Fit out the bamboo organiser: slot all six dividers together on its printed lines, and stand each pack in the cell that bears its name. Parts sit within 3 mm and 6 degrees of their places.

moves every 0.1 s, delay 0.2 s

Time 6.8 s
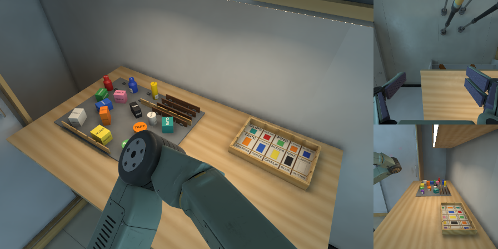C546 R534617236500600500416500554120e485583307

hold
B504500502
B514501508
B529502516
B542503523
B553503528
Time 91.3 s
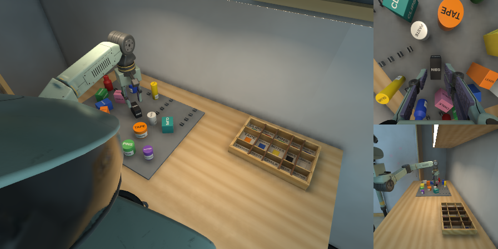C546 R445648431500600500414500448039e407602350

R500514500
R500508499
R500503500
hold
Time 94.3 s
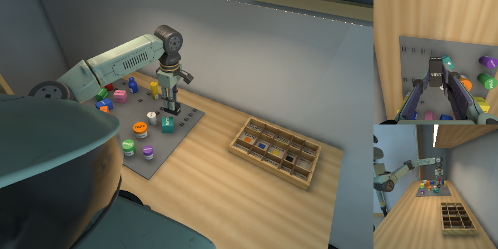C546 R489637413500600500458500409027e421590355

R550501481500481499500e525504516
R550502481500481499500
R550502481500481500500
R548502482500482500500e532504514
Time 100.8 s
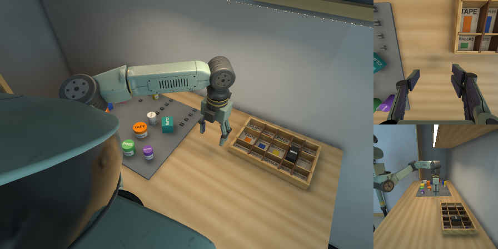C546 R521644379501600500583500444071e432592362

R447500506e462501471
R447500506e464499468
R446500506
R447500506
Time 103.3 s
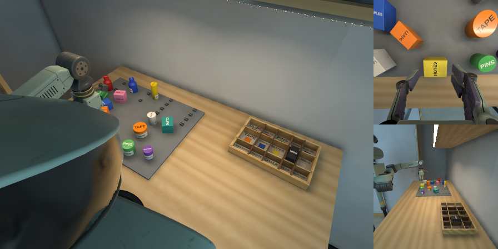C546 R418647394500600500583500444071e383602312

R500517500
R500513500
R500508500
R500504500
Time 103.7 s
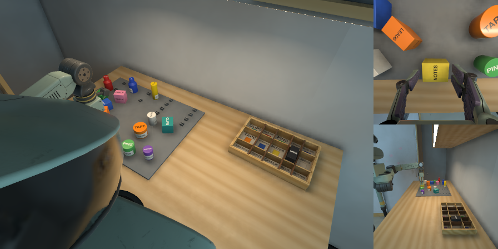C546 R418653394500600500583500445071e382605312

hold
hold
R500500500500500500480
hold
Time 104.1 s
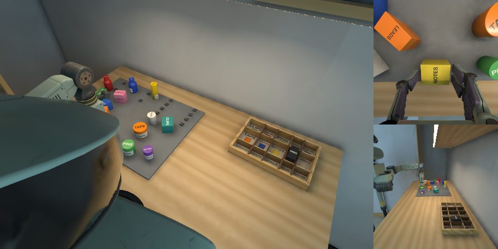C546 R418656394500600500583500445071e382606312

hold
hold
hold
hold
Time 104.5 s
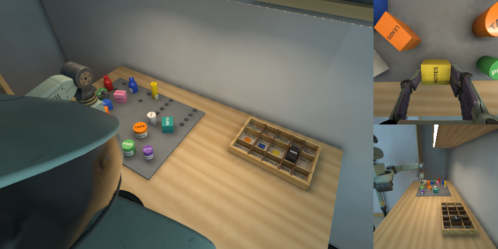C546 R418656394500600500583500445061e382606312

hold
hold
hold
hold
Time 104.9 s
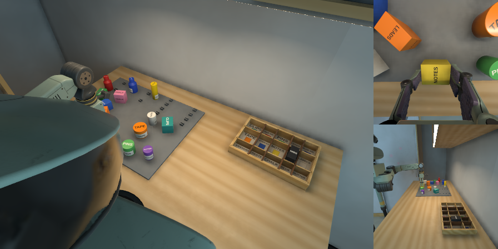C546 R418656394500600500583500445060e382606312

R500489500
R502478500
R509468499500503500500
R520466499500506500500
R535473498500509500500
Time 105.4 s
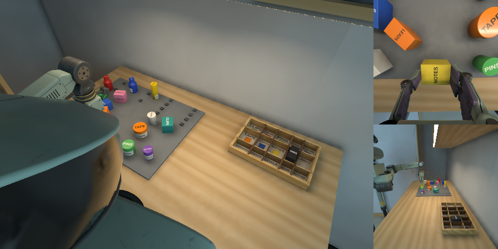C546 R418650394500600500583500444060e383604312

R548484497500513500500
R555494496500515500500
R556498496500515500500
R555499496500515499500
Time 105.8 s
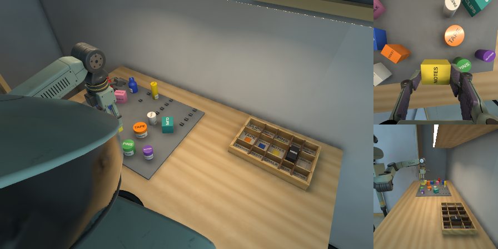C546 R435640392500600500573500432060e386597317

R555499496500515499500
R557499496500516499500
R557500496500515500500
R555500496500515500500
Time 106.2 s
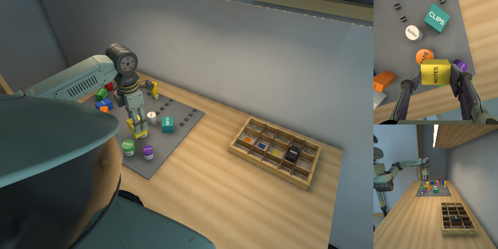C546 R458639390500600500556501417060e392595328

R557499496500516499500
R555499496500515499500
R556499496500515499500
R555499496500515500500
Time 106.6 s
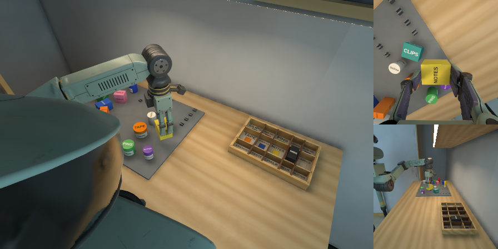C546 R482639387500600500536500407060e403593342

R556499496500515500500
R557499496500515499500
R556499496500515499500
R555499496500515499500
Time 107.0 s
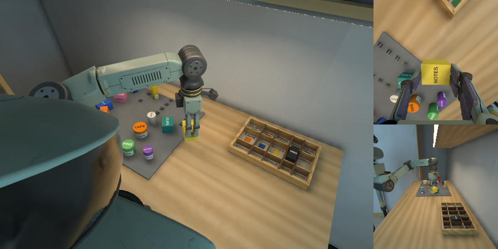C546 R506639385499600500514500401060e419591355

R556499496500516500500
R555499497501515500500
R555499497501515499500
R556499496501515499500
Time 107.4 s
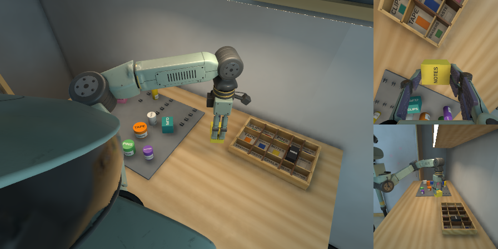C546 R530639382499600499491499400060e440590365

R556499496500515499500
R555499496500515499500
R556499496500515499500
R554500496501515499500
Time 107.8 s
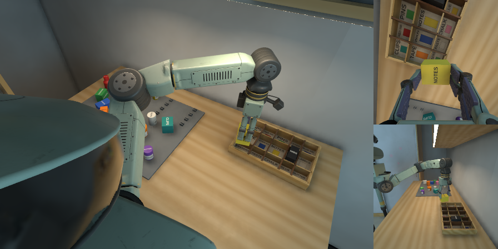C546 R554638380499600499469499405060e463591370

R551500497501514499500
R542502498501511499500
R534504498501509499500
R519507500501505499500
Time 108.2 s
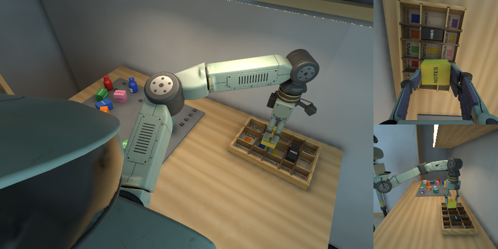C546 R577638377499600499450499413060e486593368

R509508500500503500500
R502506501500501500500
hold
hold
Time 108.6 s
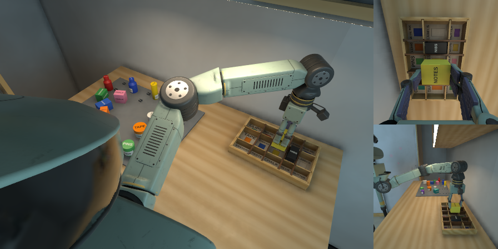C546 R584641376500600500444500417060e496595366

hold
R500500500
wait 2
R500506499
R500513499
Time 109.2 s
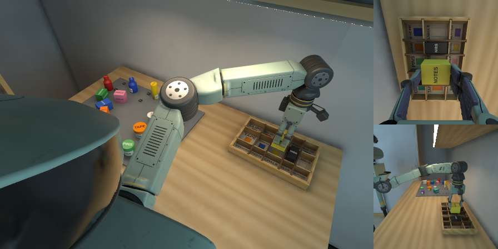C546 R584642377500600500444500417060e496596366

R500518499
R500518500
R500517500
R500516500
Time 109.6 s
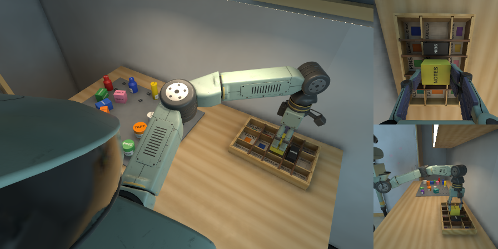C546 R584647376500600500444500417060e495598367

R500513500
R500511500
R500507500
R500504500
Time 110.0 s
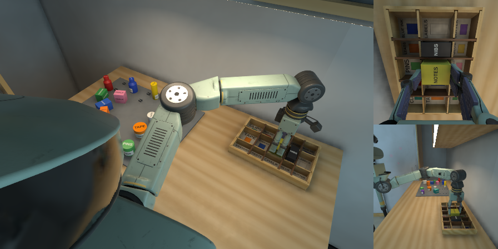C546 R584654376500600500444500417060e495601368

hold
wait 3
R500501499500500500510
R500501499500500500506
hold
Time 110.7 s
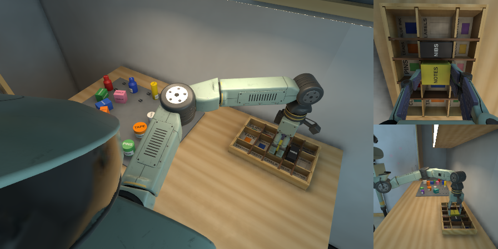C546 R584656376500600500444500417060e494602369

hold
hold
hold
hold
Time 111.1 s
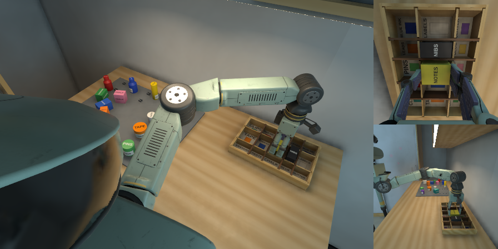C546 R584656376500600500444500417061e494602369

hold
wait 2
R499490501
R498479500
R490471500500497500500
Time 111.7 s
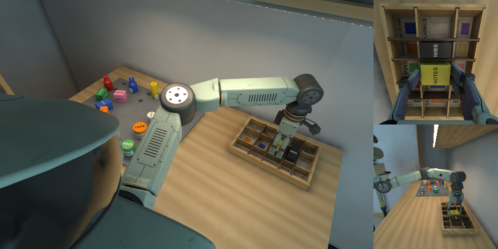C546 R584656376500600500444500417066e494602369

R479470500500494500490
R464477500500491500500
R453487499500488500500
R448496499499486500500
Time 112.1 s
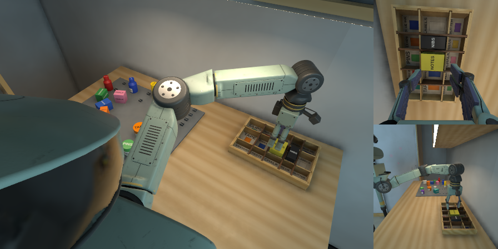C546 R578644376500600500449500414062e490597368

R447500499499486500500
R446501499499486501500
R446501499499486501500
R445501499499485501500
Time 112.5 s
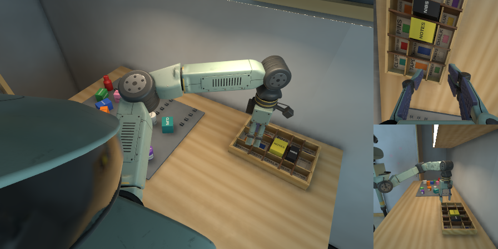C546 R556642377501600500467501406056e469593370

R447501499499486500500
R446501499500486500500
R445501499499485501500
R447501499499486501500
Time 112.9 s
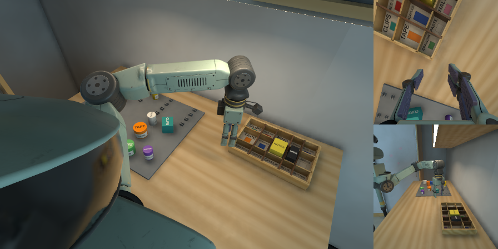C546 R533642377501600501487501401056e446591367

R448502499499486501500
R447502499499486501500
R446501499499486500500
R447501499500486500500
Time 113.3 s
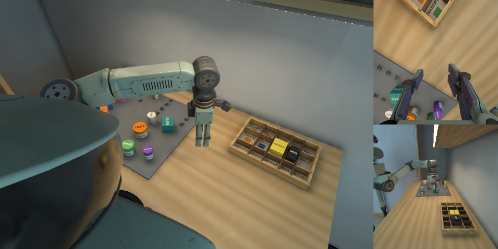C546 R510643377500600500508500400056e425591358

R447501499500486501500
R446501499499486501500
R447501499499486501500
R447501500500486501500
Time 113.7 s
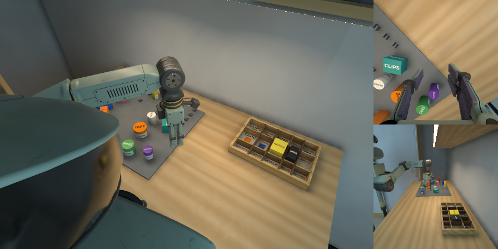C546 R487643377501600501529500404056e406593345

R448500499500486501500
R449501499500486500500
R452501499500487500500
R460503499499490501500
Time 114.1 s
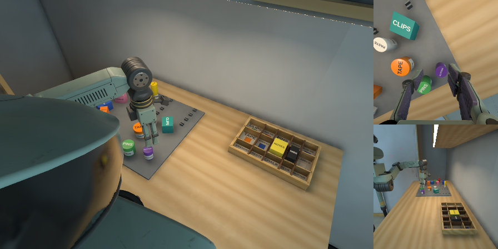C546 R464643378500600500548500412056e392596328

R469505500499492501500
R482508500500495501500
R492509500
R498506500
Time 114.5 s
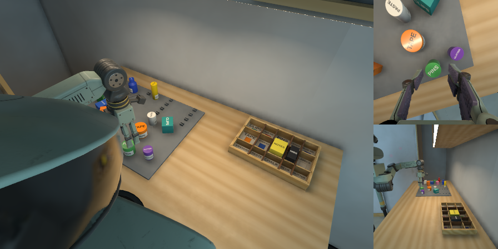C546 R449645378501600500560499420056e385599316

R500502500500500500500
hold
R500500500
hold
hold
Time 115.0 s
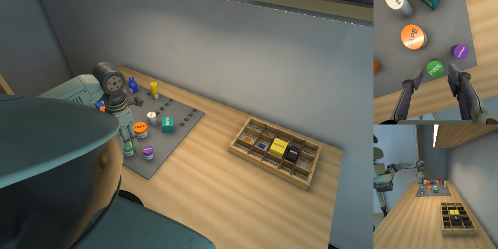C546 R447647378500600500561500421056e384600315

R499510500
R499519501
R499521501
R500515500
R500508500
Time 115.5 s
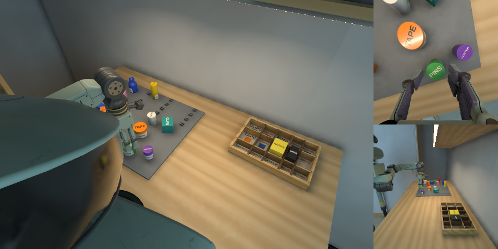C546 R447652378500600500561500421056e384602315

hold
hold
R500500499500500500480
hold
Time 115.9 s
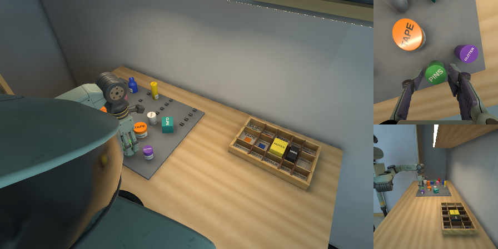C546 R447655378500600500561500421056e383604315

R500500500
hold
hold
hold
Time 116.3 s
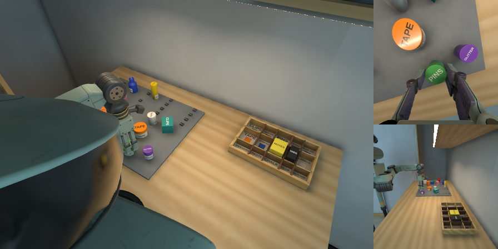C546 R447655378500600500561500421045e383604315

hold
R500500500500500500490
hold
hold
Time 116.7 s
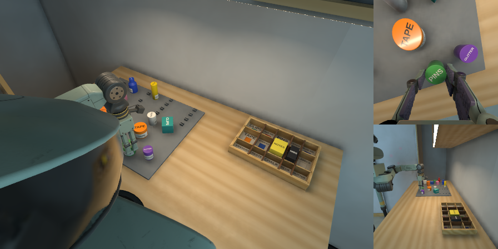C546 R447655378500600500561500421044e383604315

hold
hold
R500490500
R500478500e502493501
R501465500
